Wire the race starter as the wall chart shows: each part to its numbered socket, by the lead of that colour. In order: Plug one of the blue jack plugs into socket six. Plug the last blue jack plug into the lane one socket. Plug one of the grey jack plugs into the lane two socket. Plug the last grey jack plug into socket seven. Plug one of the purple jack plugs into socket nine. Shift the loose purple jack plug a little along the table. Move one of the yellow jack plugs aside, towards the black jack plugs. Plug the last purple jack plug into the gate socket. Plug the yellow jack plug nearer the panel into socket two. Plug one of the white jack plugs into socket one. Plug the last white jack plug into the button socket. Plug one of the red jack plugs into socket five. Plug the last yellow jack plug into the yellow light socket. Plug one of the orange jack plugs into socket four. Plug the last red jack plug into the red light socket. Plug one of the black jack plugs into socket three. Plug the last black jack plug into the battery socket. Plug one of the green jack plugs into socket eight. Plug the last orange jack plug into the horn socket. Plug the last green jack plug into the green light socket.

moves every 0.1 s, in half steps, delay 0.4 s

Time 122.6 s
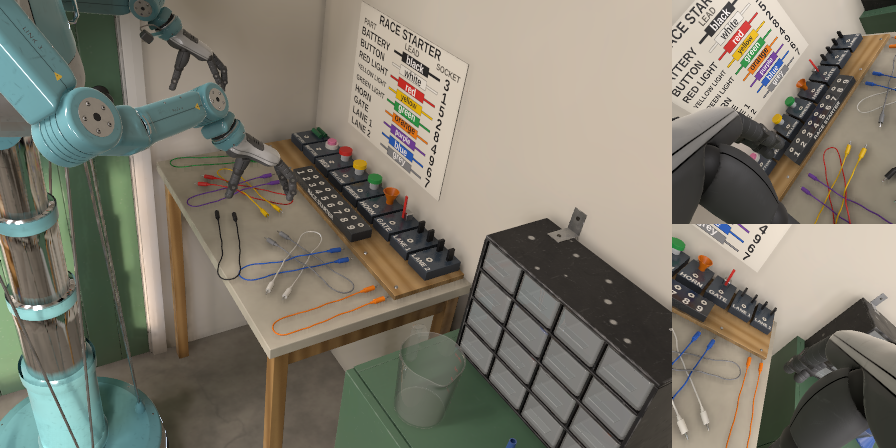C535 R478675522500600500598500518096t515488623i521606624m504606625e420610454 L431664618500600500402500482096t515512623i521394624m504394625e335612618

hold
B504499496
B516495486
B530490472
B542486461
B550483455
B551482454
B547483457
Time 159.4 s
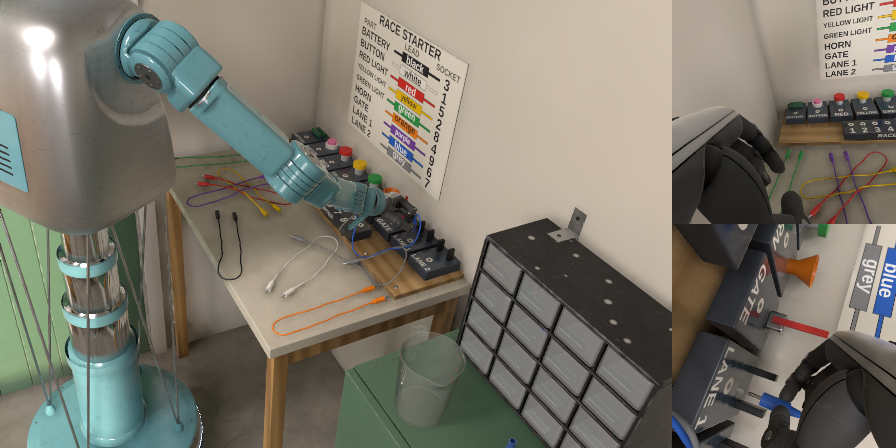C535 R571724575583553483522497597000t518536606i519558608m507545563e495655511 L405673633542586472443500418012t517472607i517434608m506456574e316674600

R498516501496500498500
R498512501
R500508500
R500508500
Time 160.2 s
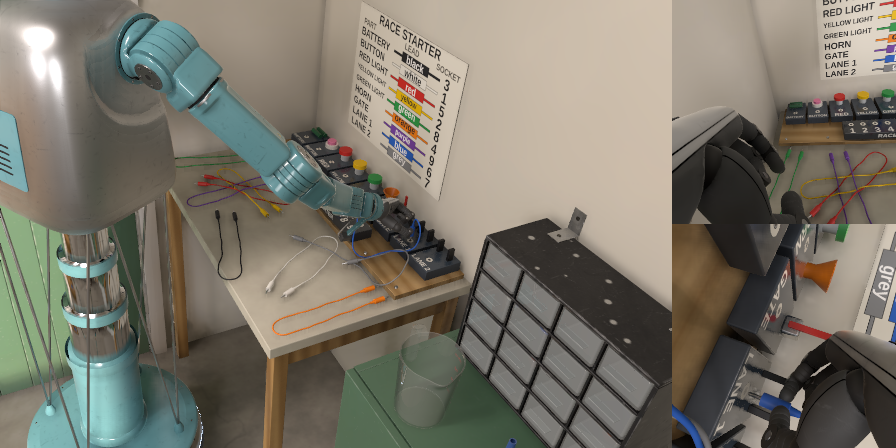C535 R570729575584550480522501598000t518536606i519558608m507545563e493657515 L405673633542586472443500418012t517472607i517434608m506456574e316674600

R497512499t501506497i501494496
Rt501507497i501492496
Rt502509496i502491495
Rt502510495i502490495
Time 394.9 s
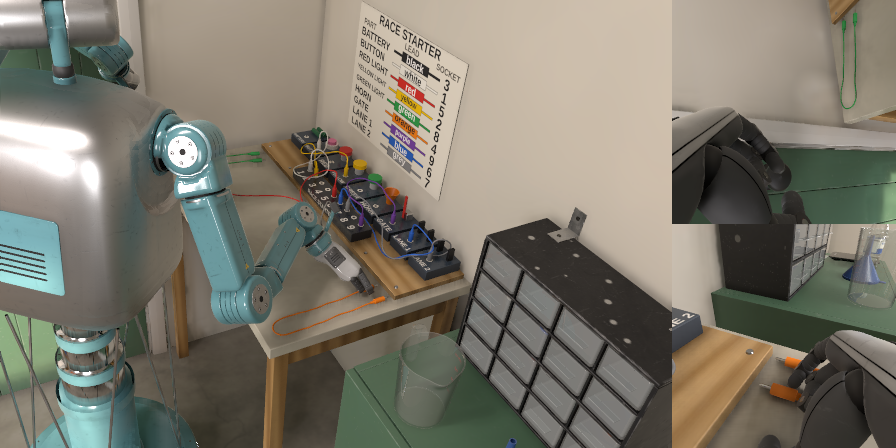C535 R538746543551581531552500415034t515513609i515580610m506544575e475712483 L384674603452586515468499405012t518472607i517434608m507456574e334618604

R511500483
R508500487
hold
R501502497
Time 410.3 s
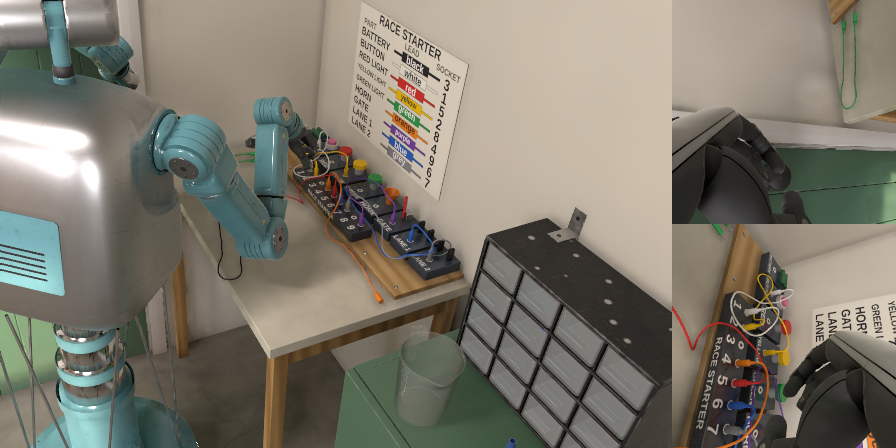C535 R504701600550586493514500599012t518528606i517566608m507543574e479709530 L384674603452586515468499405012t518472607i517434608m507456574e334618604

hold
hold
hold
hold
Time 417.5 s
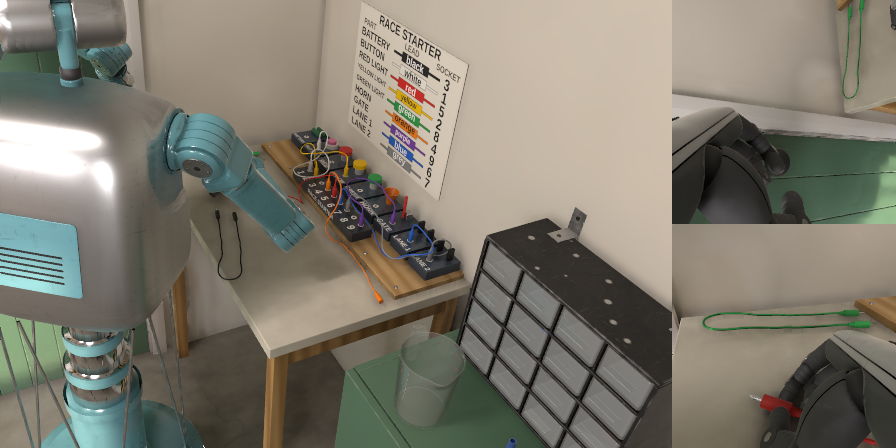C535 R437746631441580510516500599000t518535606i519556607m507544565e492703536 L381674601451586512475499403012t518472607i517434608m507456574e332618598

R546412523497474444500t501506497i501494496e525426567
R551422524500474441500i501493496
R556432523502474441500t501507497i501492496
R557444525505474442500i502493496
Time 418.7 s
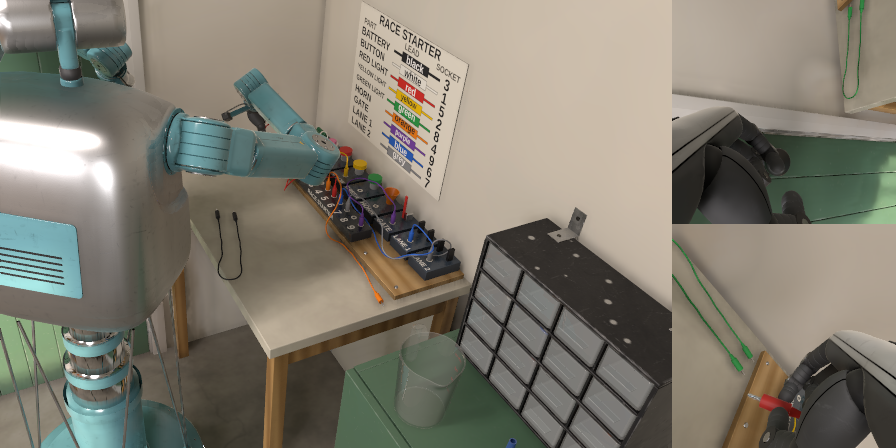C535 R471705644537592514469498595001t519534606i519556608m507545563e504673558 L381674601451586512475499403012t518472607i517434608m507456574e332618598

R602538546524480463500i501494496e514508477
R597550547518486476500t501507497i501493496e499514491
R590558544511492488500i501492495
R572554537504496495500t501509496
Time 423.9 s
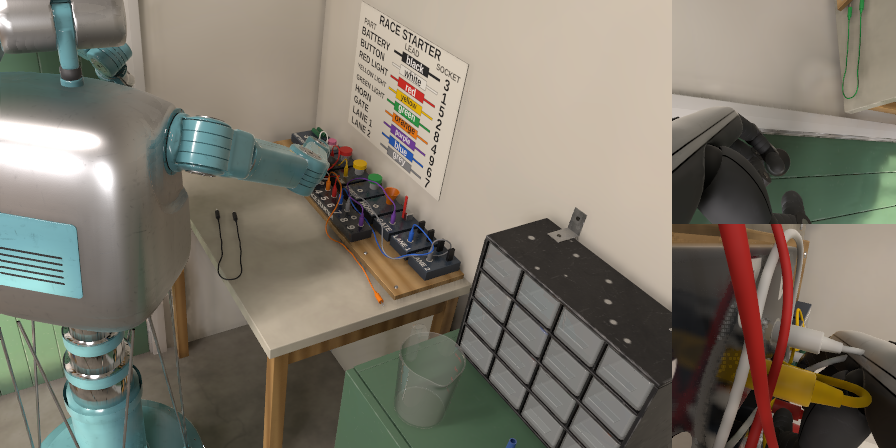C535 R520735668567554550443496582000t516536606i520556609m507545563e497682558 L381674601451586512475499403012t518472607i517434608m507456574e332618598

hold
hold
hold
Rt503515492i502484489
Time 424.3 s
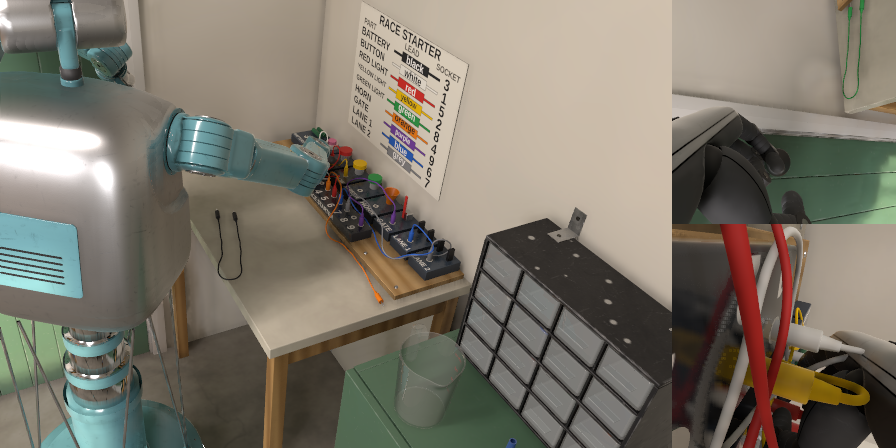C535 R520735668568554550443496582000t516536606i520557609m507545563e498682558 L381674601451586512475499403012t518472607i517434608m507456574e332618598

Rt503507495i501492493m500499504
Rt502498500i500504497m499499506
R500498500t502494500i499509499m499498508
Rt501493501i498510500m500499507
Rt500492502i498507501m500500505
Rt500496501i499502500
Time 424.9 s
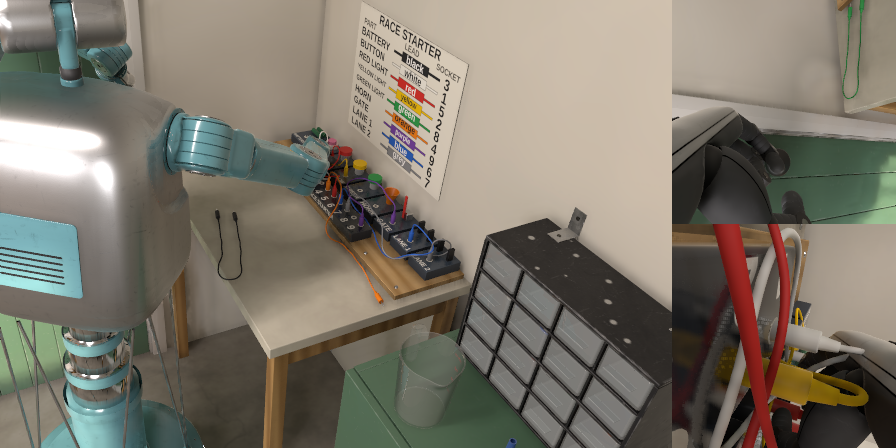C535 R520735668568555550443496582000t516536606i520557609m507544565e498681558 L381674601451586512475499403012t518472607i517434608m507456574e332618598

Rt500498500
R499498498
R495492496502500499500
R492482491503500498500
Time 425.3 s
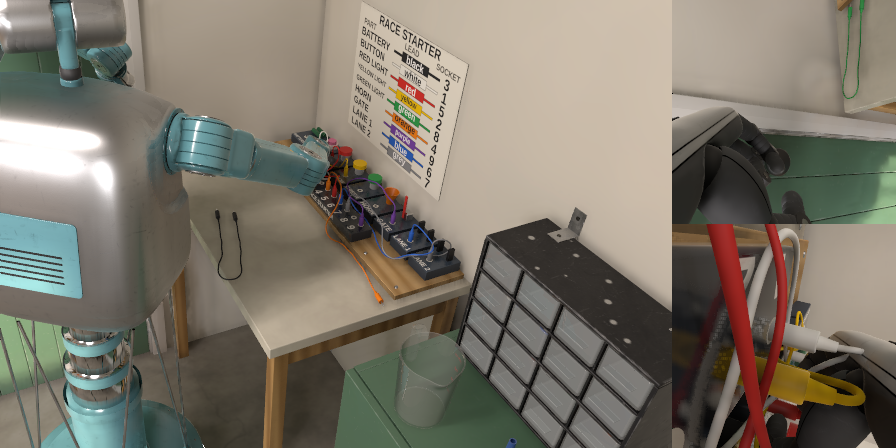C535 R519734668568554550443496582012t517528607i518567608m506543573e498681558 L381674601451586512475499403012t518472607i517434608m507456574e332618598

R484470487
R481456486t500501500
R485442488
R488434489498504504500
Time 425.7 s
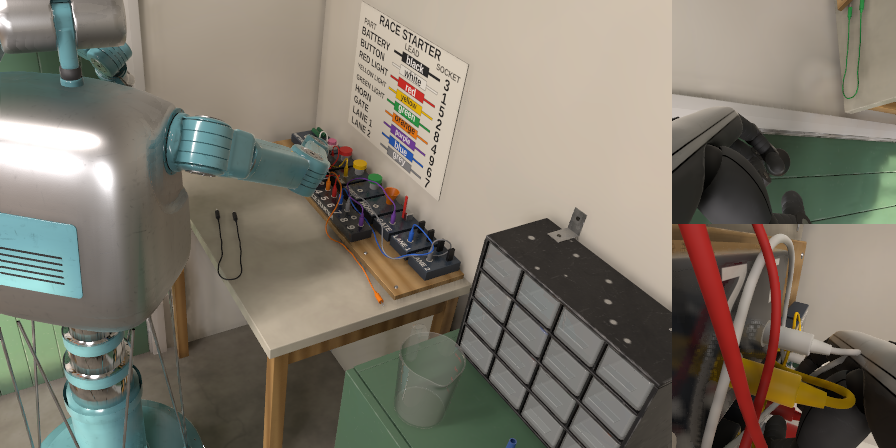C535 R519733667568554550443496582013t518527606i518567608m506543574e498681557 L381674601451586512475499403012t518472607i517434608m507456574e332618598

R486436485492518513500
R478450474485532524500
R468464461483542533500
R462476453485548539500
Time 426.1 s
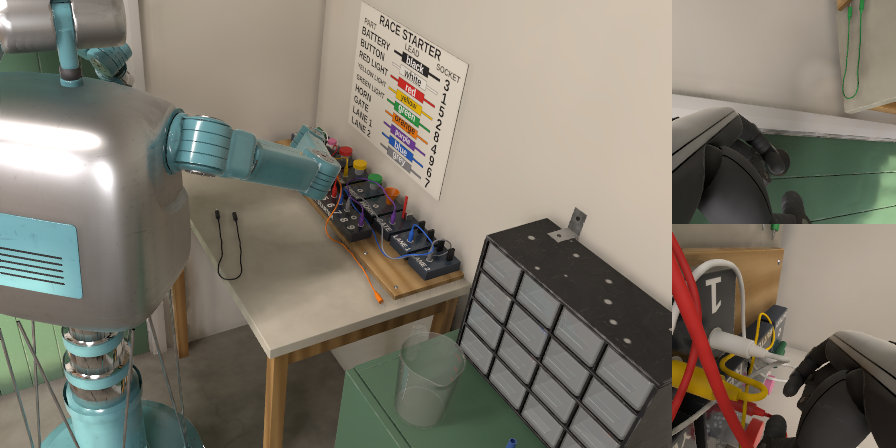C535 R515723664568553550443496582012t518528606i518567608m506543574e505679552 L381674601451586512475499403012t518472607i517434608m507456574e332618598

R460486445487550542500
R459494441490550543500e498500501
R457498437492550543500
R457500435498550544500
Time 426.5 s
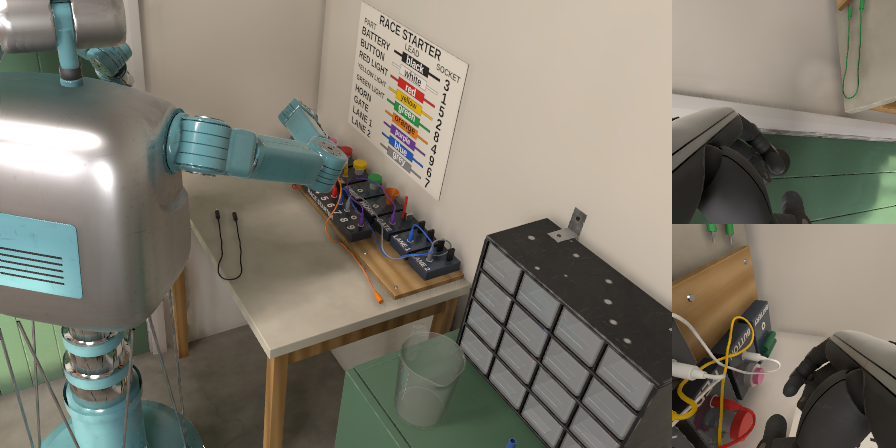C535 R510713657566570527466496594012t518528606i518567608m506543574e508674552 L381674601451586512475499403012t518472607i517434608m507456574e332618598

R456506433501550545500
R457510430505550544500
R456512429510550541500
R455516427515550541500
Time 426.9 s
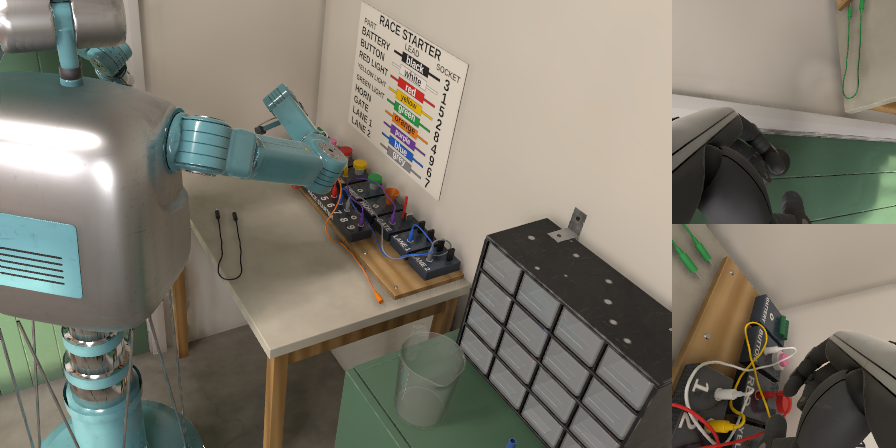C535 R500712643545589501503497600012t518528606i518567608m506543574e508675552 L381674601451586512475499403012t518472607i517434608m507456574e332618598

R454520425517552541500
R453522423521552539500e508536442
R451526425526550536500e503536436
R450532423528550532500
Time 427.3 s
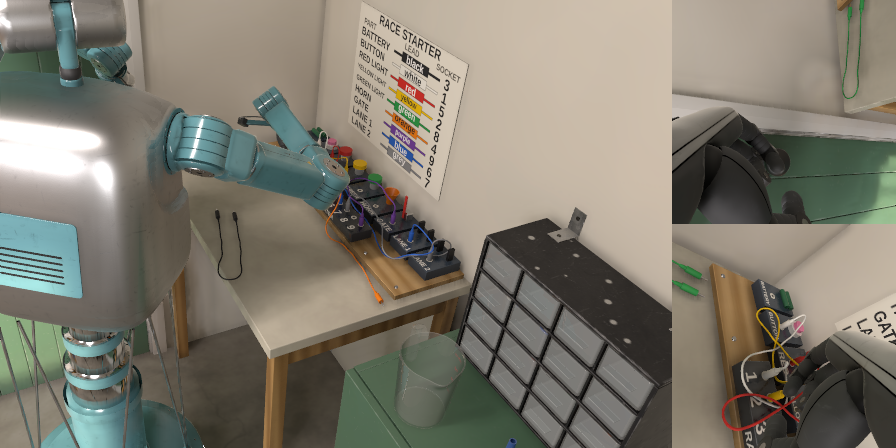C535 R489715627514599496539498592012t518528606i518567608m506543574e509680545 L381674601451586512475499403012t518472607i517434608m507456574e332618598

R447536422531550530500
R445542423534548526500
R445548426536548522500
R446556432535546520500e445558426
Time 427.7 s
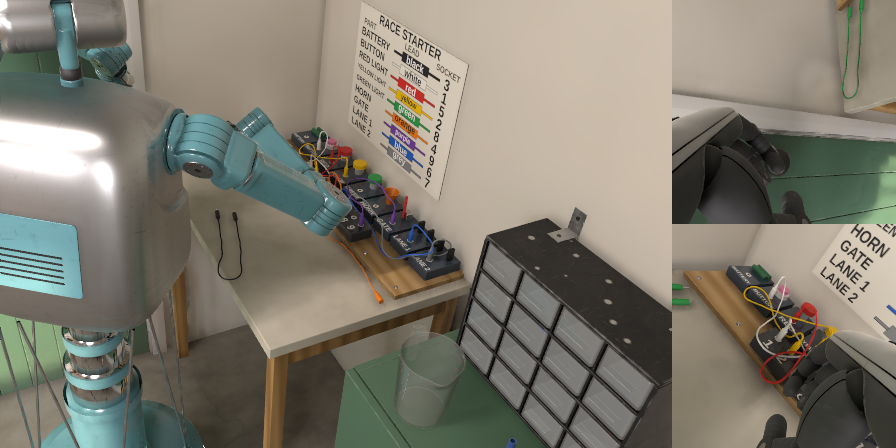C535 R478720611487598514571499571012t518528606i518567608m506543574e511688532 L381674601451586512475499403012t518472607i517434608m507456574e332618598

R451568443530538514500e444548436
R460568461522526507500
R475554483511512502500
R489536498
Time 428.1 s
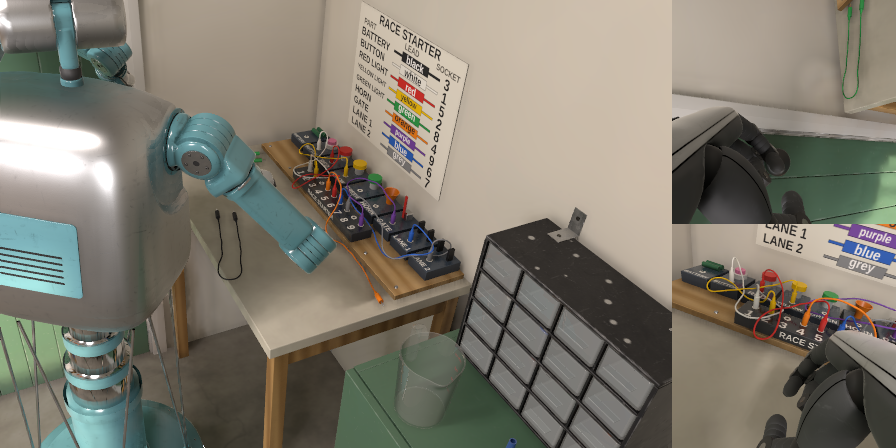C535 R466729596480587545591500541012t518528606i518567608m506543574e504700516 L381674601451586512475499403012t518472607i517434608m507456574e332618598

hold
R501504502
hold
hold
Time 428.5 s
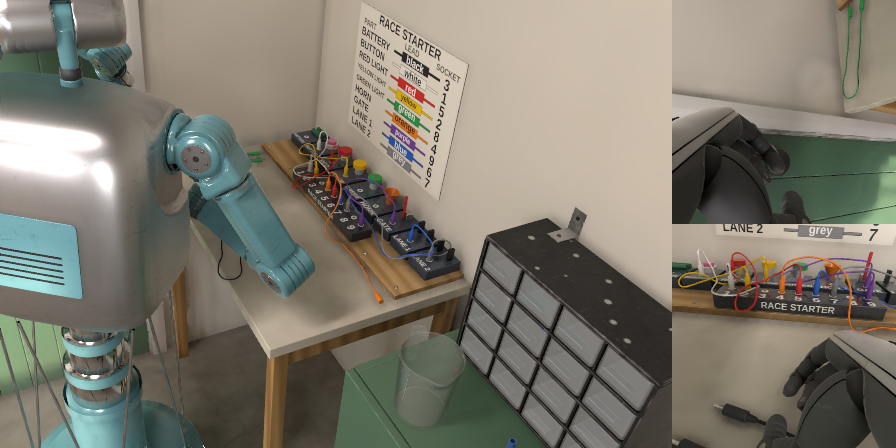C535 R459741590484579559597500526012t518528606i518567608m506543574e494708505 L381674601451586512475499403012t518472607i517434608m507456574e332618598

Rt499495500i499504500
Rt499490501i499510500
Rt498488503i498513503
Rt498490502
Rt499494502
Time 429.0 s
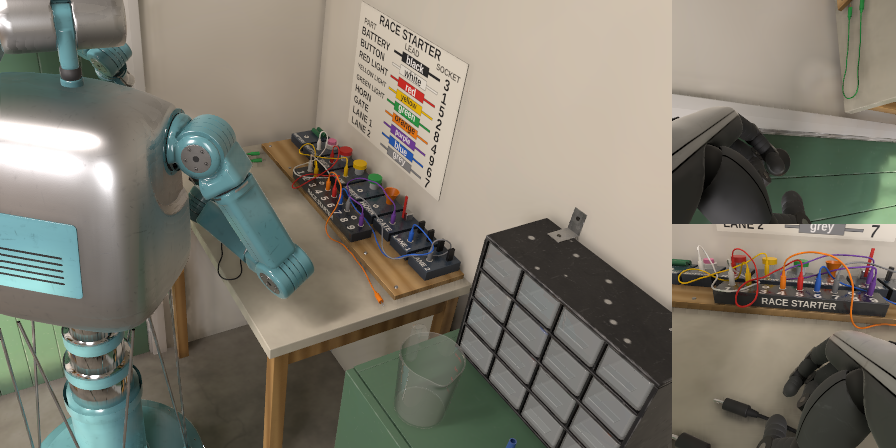C535 R459742590484579559597500526012t518528606i518567608m506543574e493709505 L381674601451586512475499403012t518472607i517434608m507456574e332618598

hold
hold
hold
R501500502
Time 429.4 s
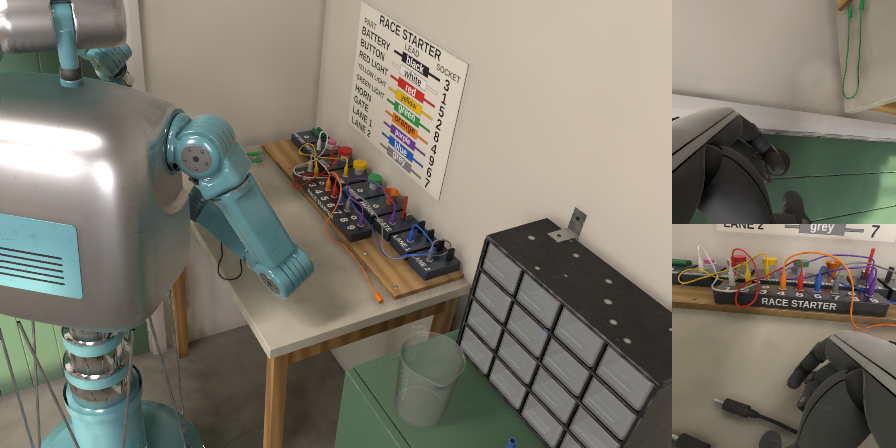C535 R459742590484579559597500526031t515515609i516580611m506543574e493709505 L381674601451586512475499403012t518472607i517434608m507456574e332618598

R501500509
R503500519
R504500528497500499500
R506502534
R507504536497498499500e500500529
R506510532e502498525
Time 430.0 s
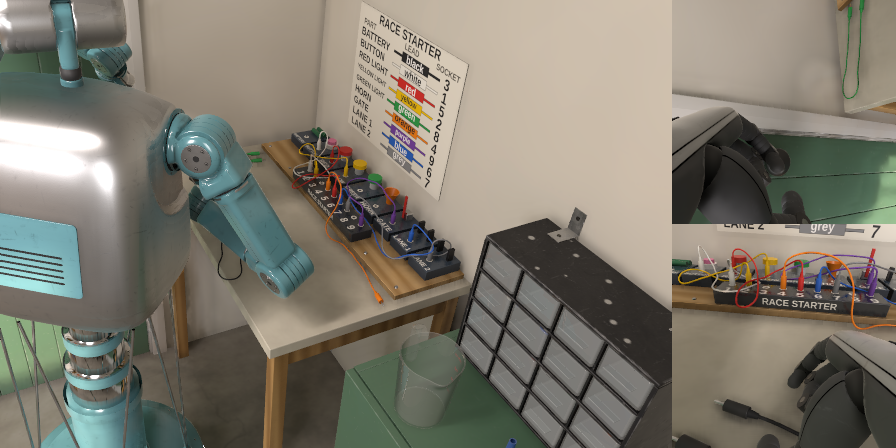C535 R459742591484579559597500526033t516514610i515580611m506543574e493709505 L381674601451586512475499403012t518472607i517434608m507456574e332618598

R505518523
R502520513
R502516506
R497510502
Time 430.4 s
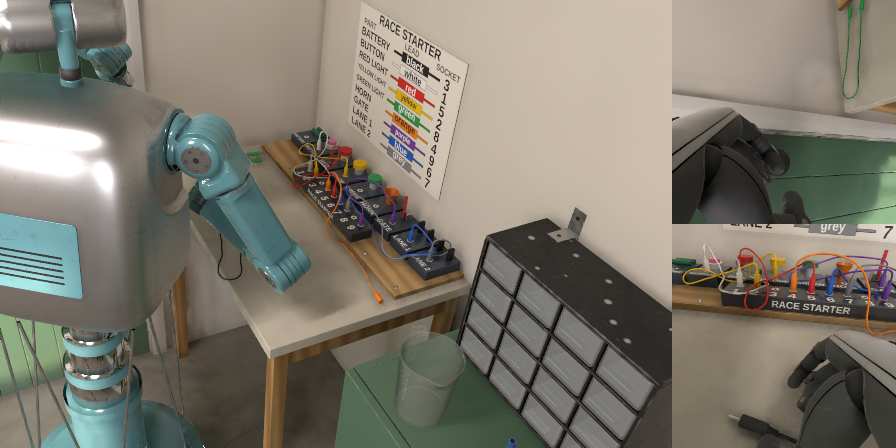C535 R460743598484581557596500526033t516514610i515580611m506543574e492710510 L381674601451586512475499403012t518472607i517434608m507456574e332618598

R491504497
R484502494
R477500494
R475500495
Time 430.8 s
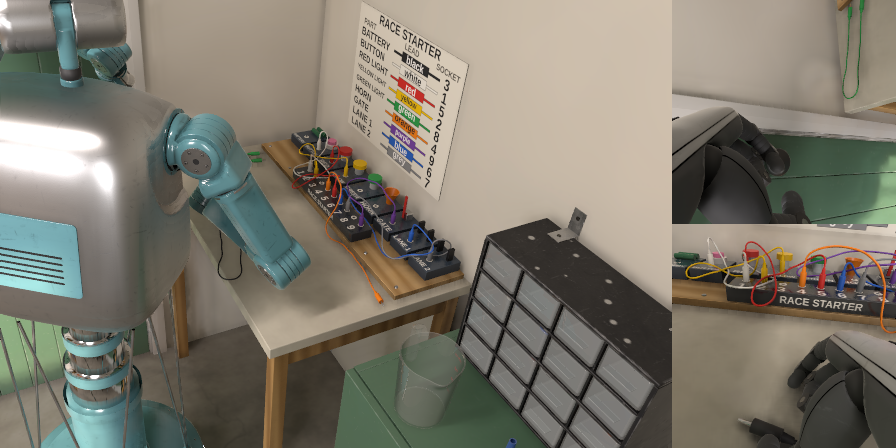C535 R461746601484581557596500527033t516514610i515580611m506543574e492710512 L381674601451586512475499403012t518472607i517434608m507456574e332618598

R481500496
R488500496
R493500497
hold
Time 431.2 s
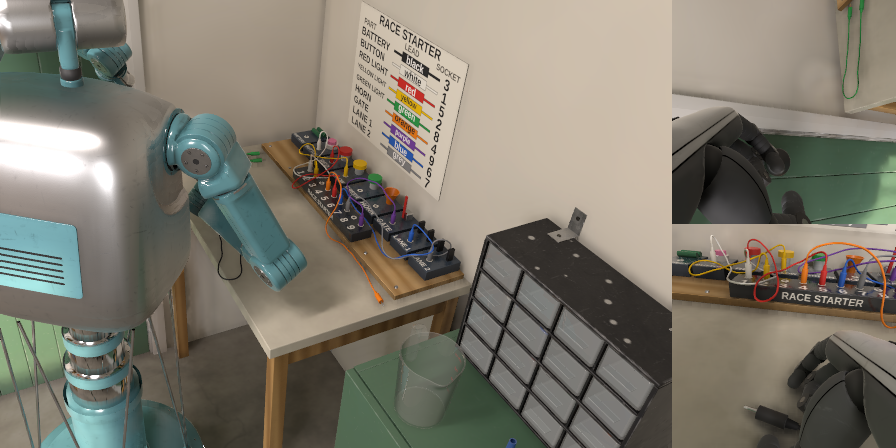C535 R457747600484581557596500527033t516514610i515580611m506543574e489711512 L381674601451586512475499403012t518472607i517434608m507456574e332618598

hold
hold
R503500501t500501498i500499497
R504498502t501507497i501493497
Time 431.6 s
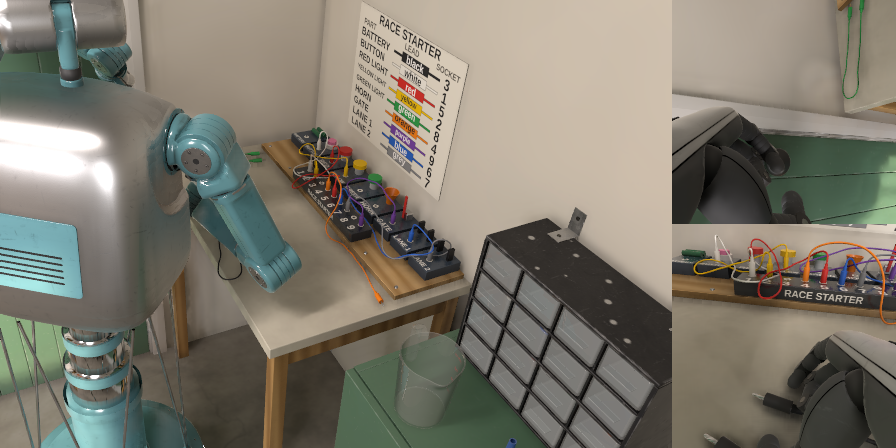C535 R454747600484581557596500527033t516514610i515580611m506543574e487712512 L381674601451586512475499403012t518472607i517434608m507456574e332618598

R505498504t501511497i501488498
R507498503t501511498i501489499
R507500503t501508499i501495499
R507502503501500502500t500499500
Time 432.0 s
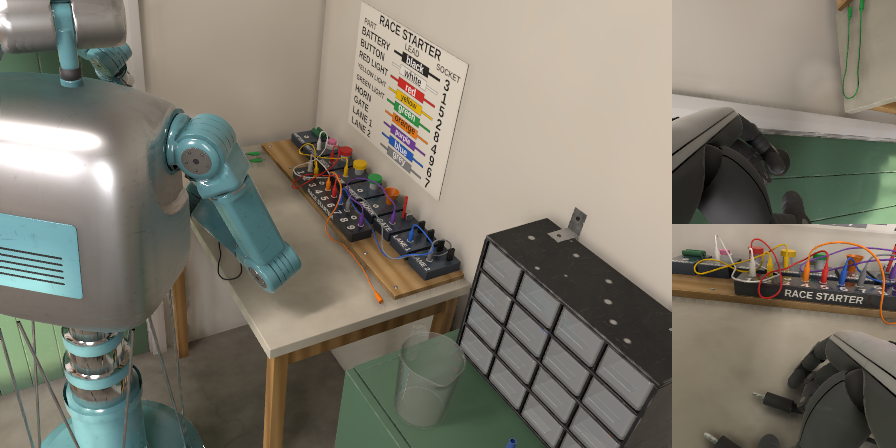C535 R454747600484581557596500527033t516514609i515580610m506543574e487712512 L381674601451586512475499403012t518472607i517434608m507456574e332618598

R506506501t500498500i501497499m500500499
R503508501i500498500m500501500
Rt501503500
R501504502t500501499i500499500m500500501
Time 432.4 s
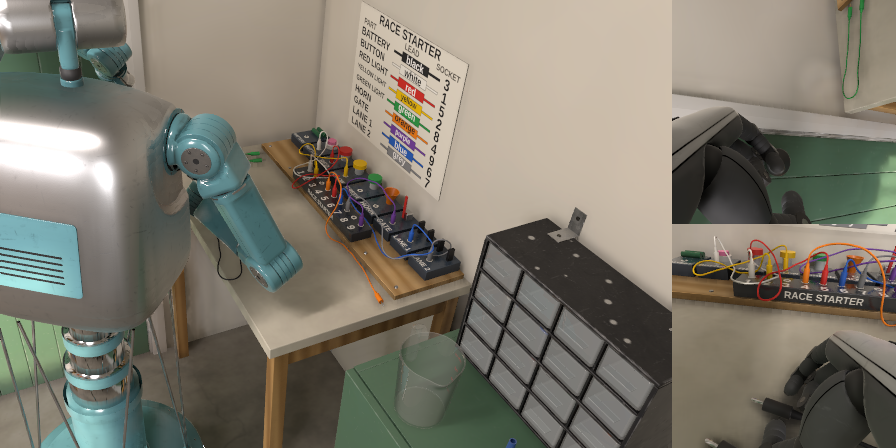C535 R456747600484581557596500527015t517526606i517568608m506543574e488712512 L381674601451586512475499403012t518472607i517434608m507456574e332618598

R500506500t500505499i501495499m500500498
R500508500t500501500i500500501m500500501e504498502
R500506500t500503500i500498500m500500499
Rt500501500i499502501m500500501
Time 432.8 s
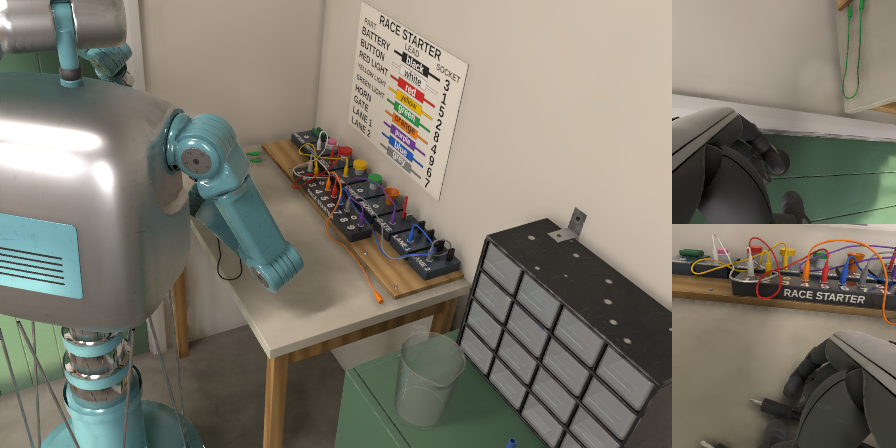C535 R456748601483580557596501527016t517524606i517566607m506544574e488712512 L381674601451586512475499403012t518472607i517434608m507456574e332618598

Rt500500501i499503501
Rt500504501i500496501
hold
Rt500504500
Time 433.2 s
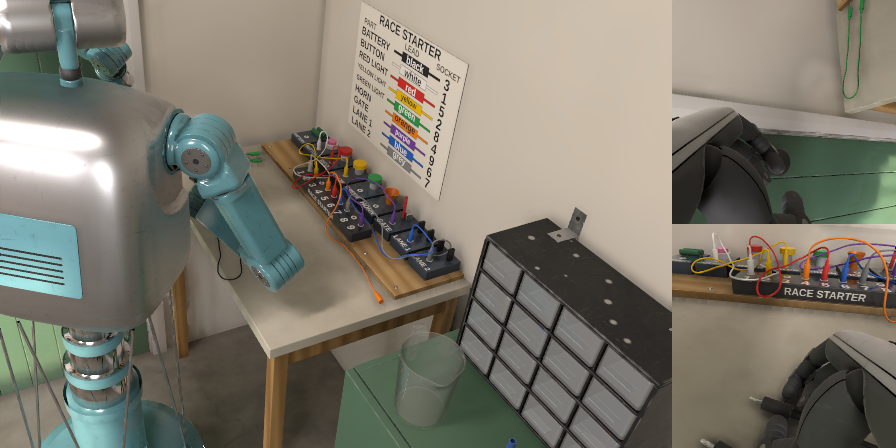C535 R456748601483580558596501527011t518528606i518564607m506544574e489711512 L381674600451586512475499403012t518472607i517434608m507456574e332618598

R499506498t500503500i501495500
Rt500503500i501495500
hold
Rt499499500i499500500
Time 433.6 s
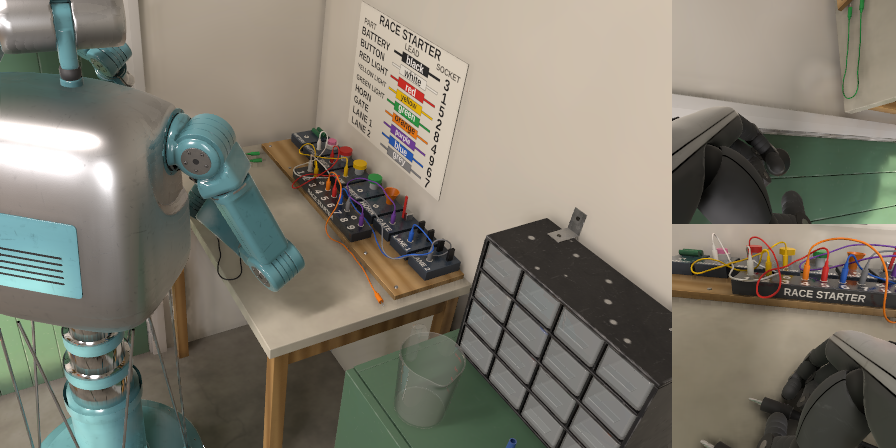C535 R457748601484580558596501527007t518531607i518562608m506543574e489711512 L381674600451586512475499403012t518472607i517434608m507456574e332618598

Rt499502498i500497498m500500499
Rt500506497i501494497m500500497
Rt500508496i501493496
Rm500500497
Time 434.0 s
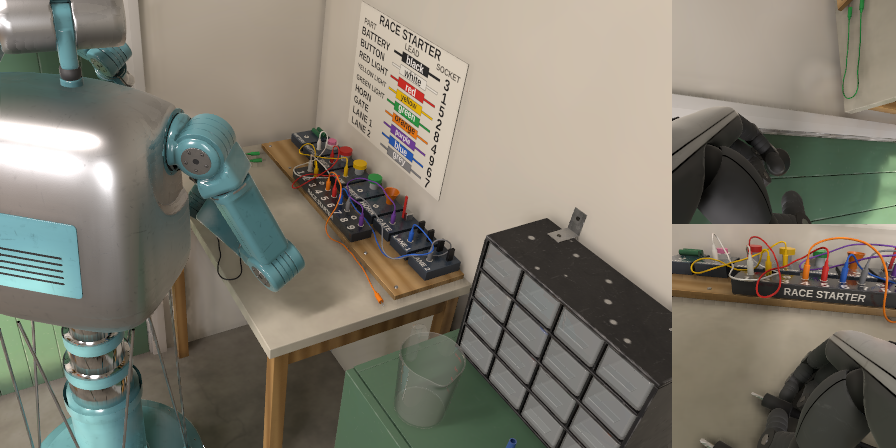C535 R456748601484580558596501527002t519533607i519557608m506544574e489711512 L381674600451586512475499403012t518472607i517434608m507456574e332618598

Rt500508497i501492497m500500497
Rm500500497
Rt501508497m500500497
Rm500500497
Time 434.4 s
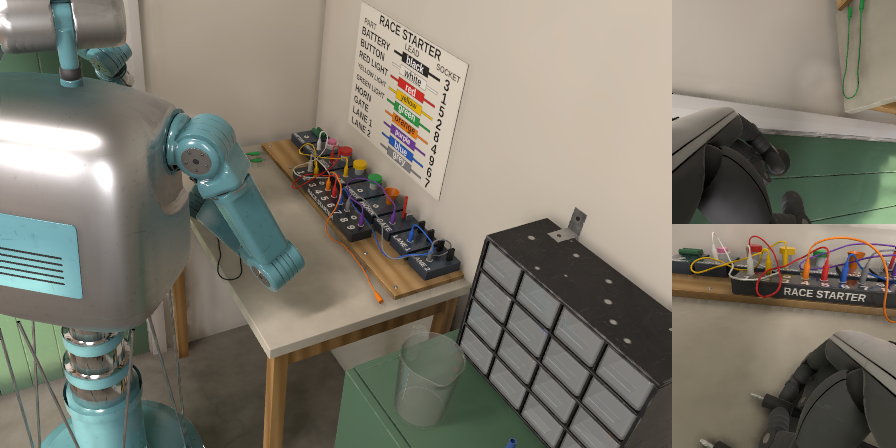C535 R457749601484580558596501527001t518534605i519556607m506544571e489711512 L381674601451586512475499403012t518472607i517434608m507456574e332618598

R499500498
R499492498i502492495m500500497
R501476502
R508456505t501505498i501494497m500501498
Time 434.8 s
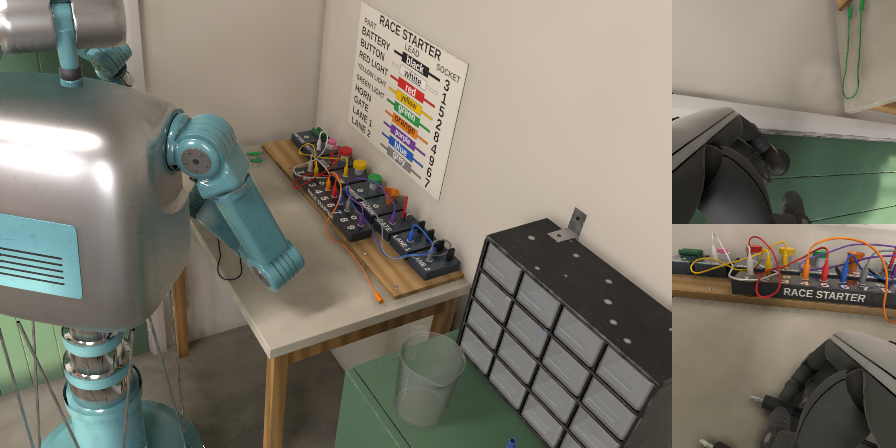C535 R457748601484580558596501527000t518535606i519556607m506544568e489711512 L381674600451586512475499403012t518472607i517434608m507456574e332618598

R517436511492496495500t501503499i500497498m500501498e517488527
R529422519475490490500e525478557
R539418530460484486500i501496498e525470582
R546422534450480482500t500505498i501495497e520462597
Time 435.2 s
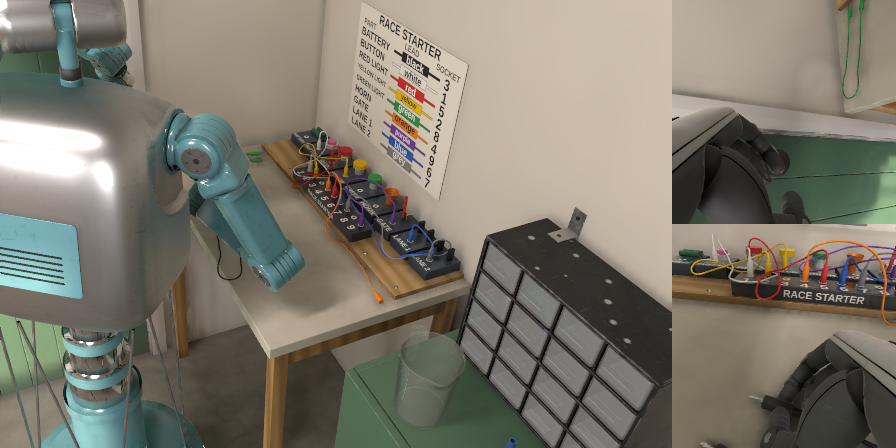C535 R457746601483580557596501527000t518535606i519556608m506544564e489711513 L381674601451586512475499403012t518472607i517434608m507456574e332618598

R545436533452478481500t500506497i501494496e518458593
R536452529460480483500t501505498i501495497e540430591
R531464525465484482500t501503499i501496499e563390590
R538468525464486481500t501504498i501496498e558376582
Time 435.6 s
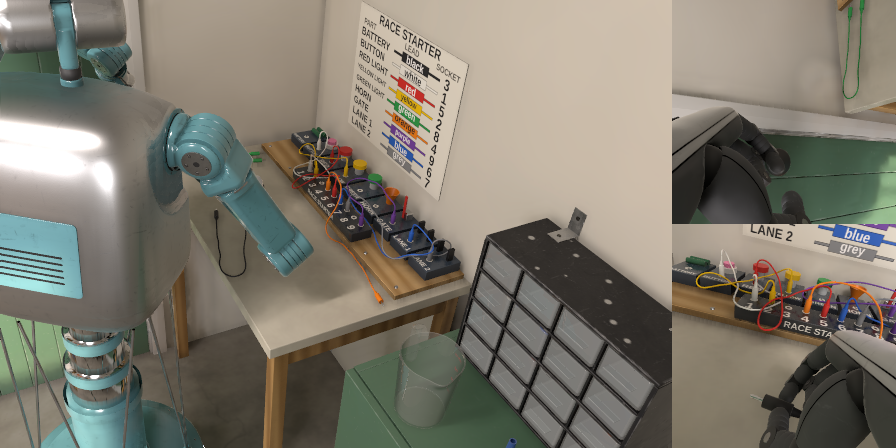C535 R462731604486589542594500533001t518534606i519556608m506545562e493707523 L381674601451586512475499403012t518472607i517434608m507456574e332618598

R548468530459484477500t501505498i501494497e534384574
R552470536453480471500t501506497i501493496e511398569
R552472540453478468500t501507497e494412564
R553478542455476467500t501508496i501492495e482424557
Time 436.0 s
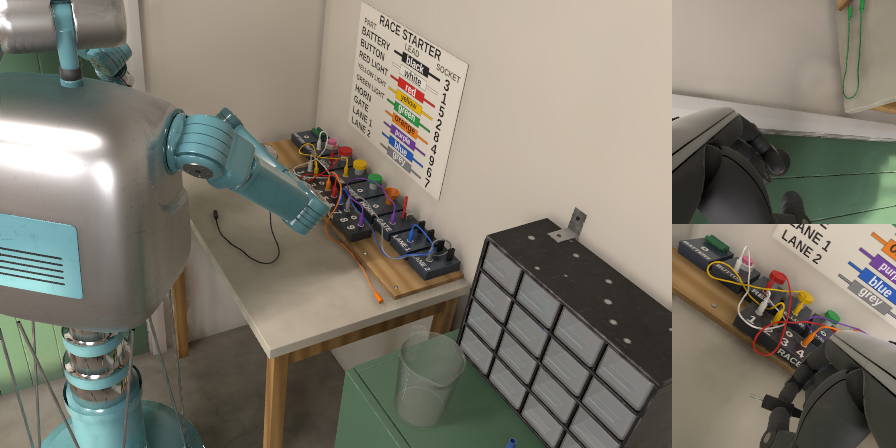C535 R471720609495599511588499547001t518534606i519556608m506545562e502691543 L381674601451586512475499403012t518472607i517434608m507456574e332618598

R556486542457476463500e472442549
R558496541459478460500t501510496i502491495
R559506543461476459500
R563520545464476459500
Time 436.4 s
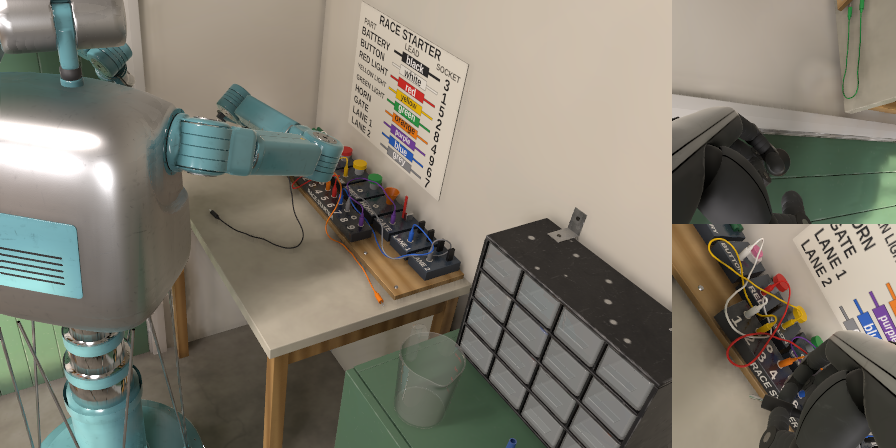C535 R483714615517596478581499559001t518535606i519556608m506545562e505669558 L381674601451586512475499403012t518472607i517434608m507456574e332618598

R567538547468476459500
R563552545475480466500
R550554537487488480500
R536548526
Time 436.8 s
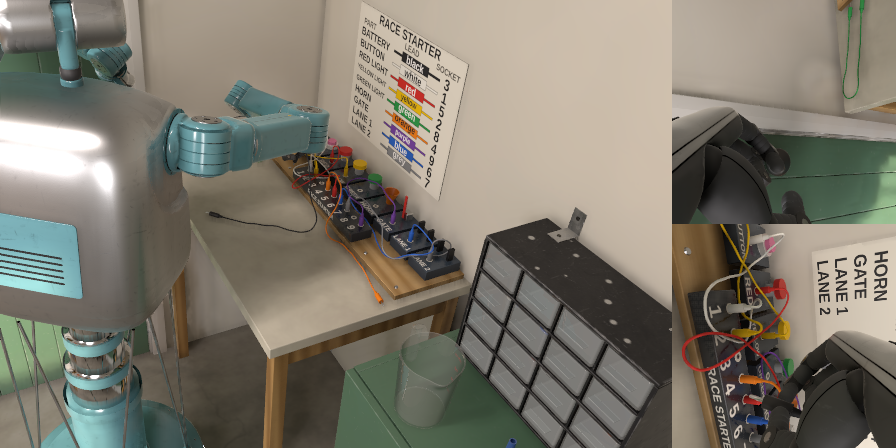C535 R497712623548576455569499572000t518535606i519556608m506545562e498661568 L381674601451586512475499403012t518472607i517434608m507456574e332618598

R521538515
R510526508
Rt501508496
R498506501t501505498i501493496
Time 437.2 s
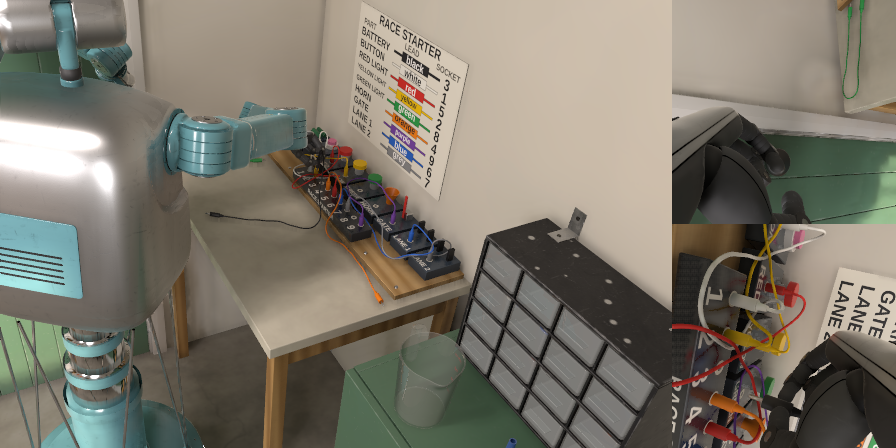C535 R511720632569552450560498580000t518535606i519556608m506545562e486665574 L381674601451586512475499403012t518472607i517434608m507456574e332618598

Rt500503499i500495497
hold
hold
Rt501504498
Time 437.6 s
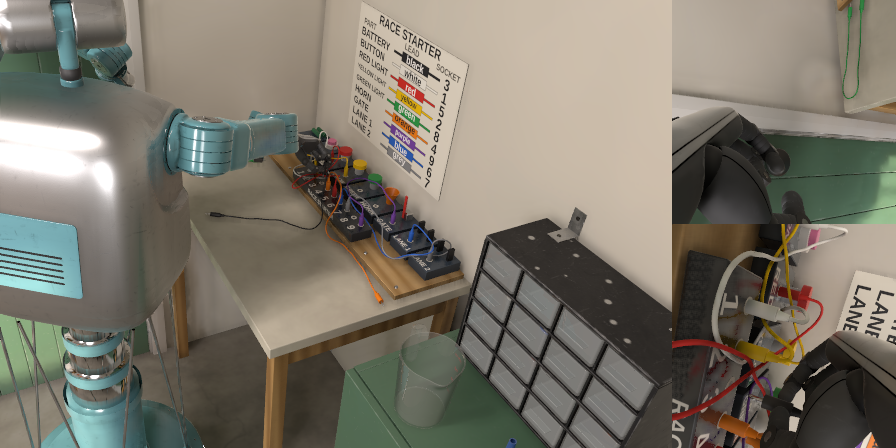C535 R514725635570552451559498581000t518535606i519556608m506545562e483669574 L381674601451586512475499403012t518472607i517434608m507456574e332618598

R498502501
hold
hold
hold
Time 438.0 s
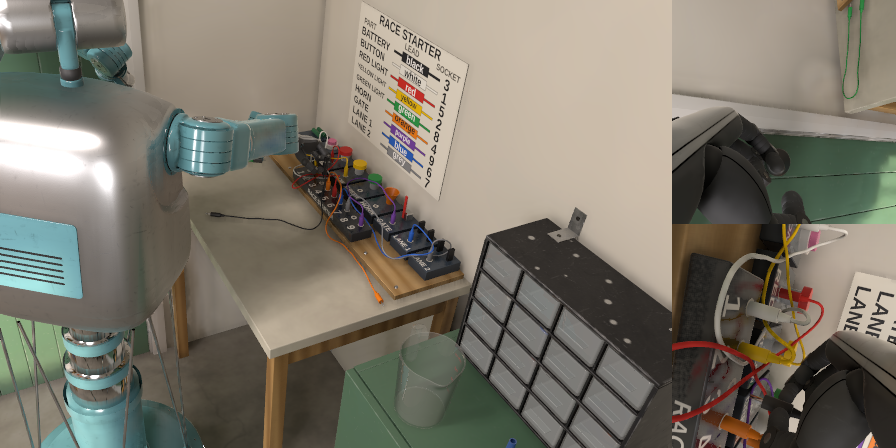C535 R514725635570553451559497581001t518534607i519556608m506545562e483669574 L381674601451586512475499403012t518472607i517434608m507456574e332618598

R500504500498500501500t501505498
R498508501498500504500i501494497
R499512503496500505500
R501514502498500504500
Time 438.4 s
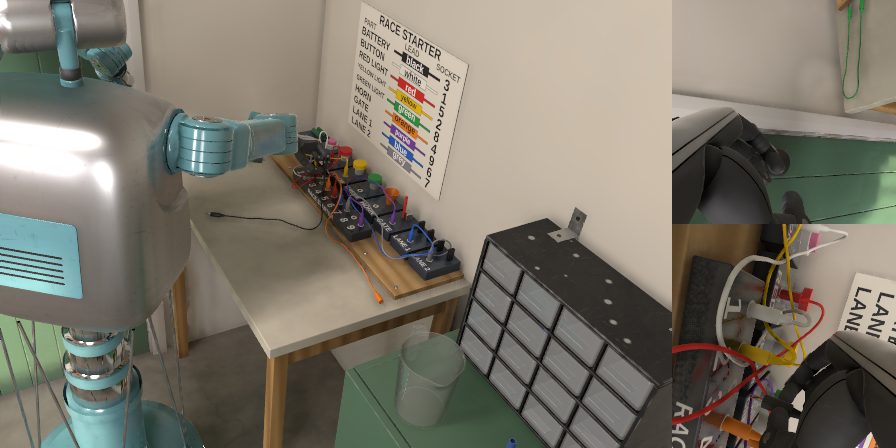C535 R514726635570553451559497581001t518534606i519556608m506545562e482669574 L381674601451586512475499403012t518472607i517434608m507456574e332618598

R500512500
R498508501
R498508501
R500508500
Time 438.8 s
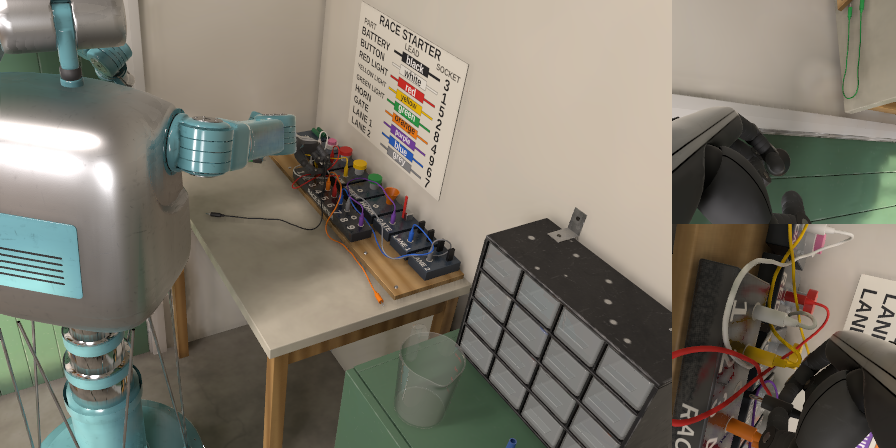C535 R514727635568553450559500581001t519534606i519556608m506545562e481670575 L381674601451586512475499403012t518472607i517434608m507456574e332618598

R502508499
R502510499
R499510498
R499512498t500507497i501494497
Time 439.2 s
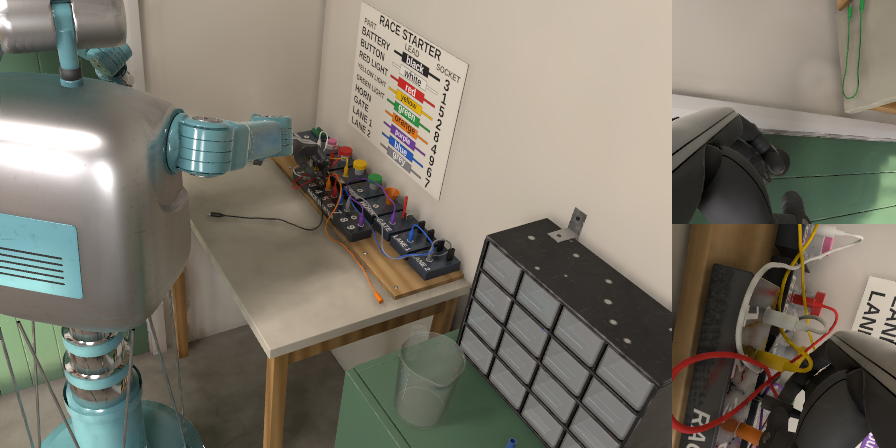C535 R514730635568554450559501581001t519534606i519556608m506545562e480671575 L381674601451586512475499403012t518472607i517434608m507456574e332618598

Rt500508496i501493496
Rt501509496i502491496
Rt501510496i502490495
Rt501511495i502489494
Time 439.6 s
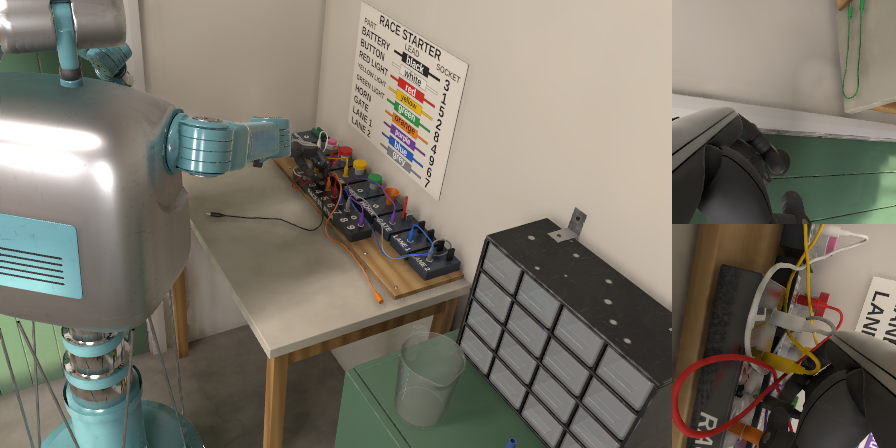C535 R514731635568554450559500581001t518534606i519556608m506545562e479672575 L381674600451586512475499403012t518472607i517434608m507456574e332618598

Rt501512494i502488493
Rt502512494
hold
R499508496t502514493i503486492
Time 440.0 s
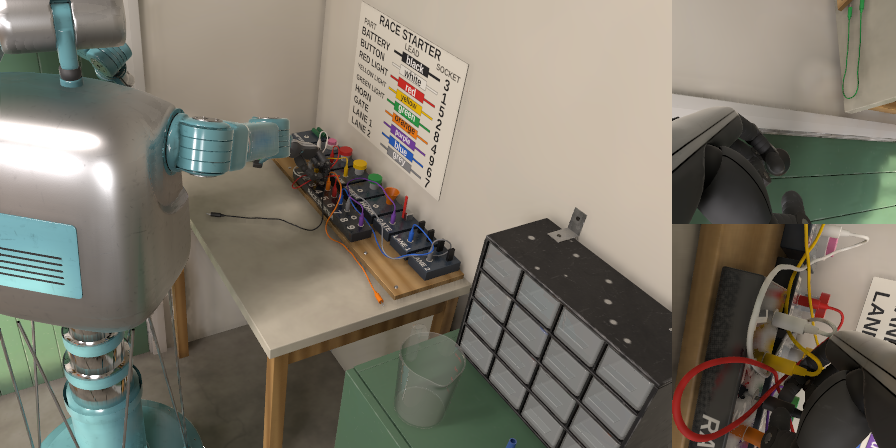C535 R514731635568554450559500581000t518535606i519556608m506545562e478672575 L381674600451586512475499403012t518472607i517434608m507456574e332618598

R498512494t502515492i503485491
R496516493i503485490
R496520493t502515491
R497522492i503484490
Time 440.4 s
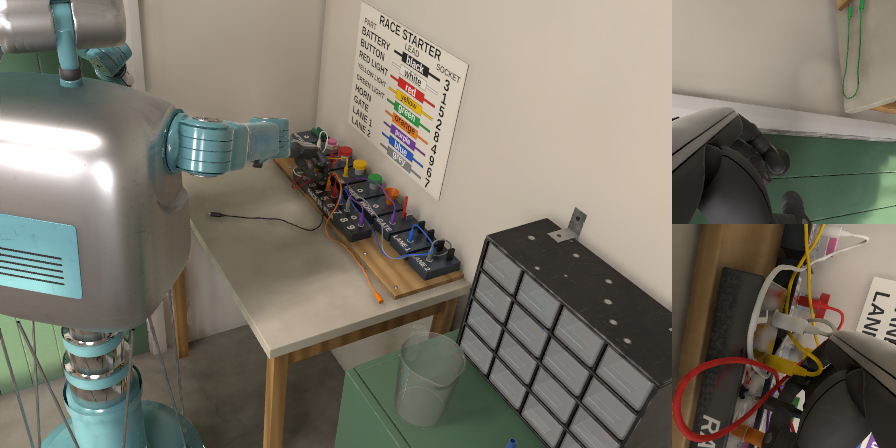C535 R514731635568554451559500581000t517535606i519556608m506545562e478672575 L381674600451586512475499403012t518472607i517434608m507456574e332618598

R497524492
R497526492
R499528491
R499528491
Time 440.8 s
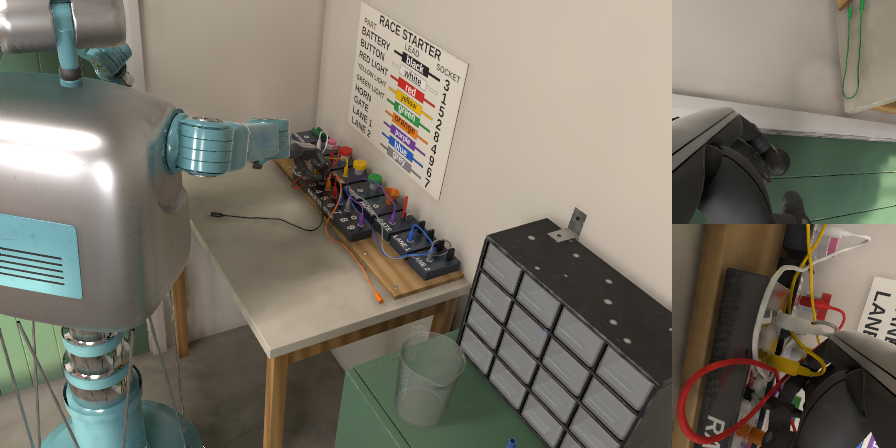C535 R513732635568554451559499581000t517536606i519556608m506545562e478673574 L381674600451586512475499403012t518472607i517434608m507456574e332618598

hold
hold
R500510493
R501504497
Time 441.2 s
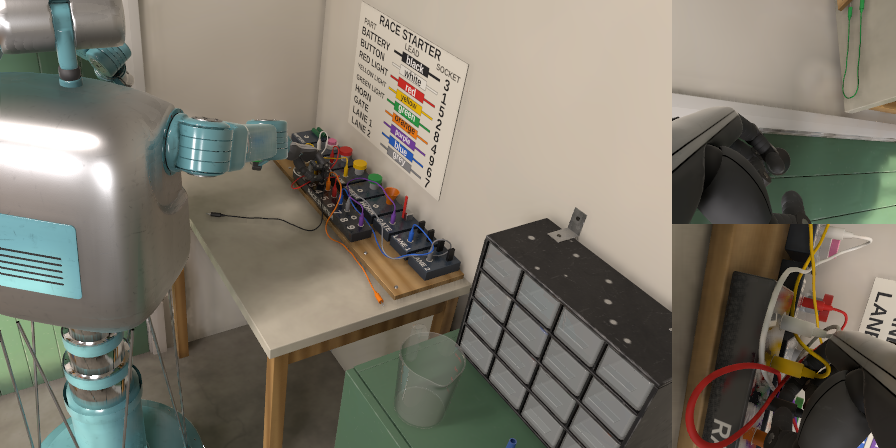C535 R513734635568555452559498581000t516536605i518557609m506545562e477674574 L381674600451586512475499403012t518472607i517434608m507456574e332618598

R501502497
hold
R499504496494500499500
hold
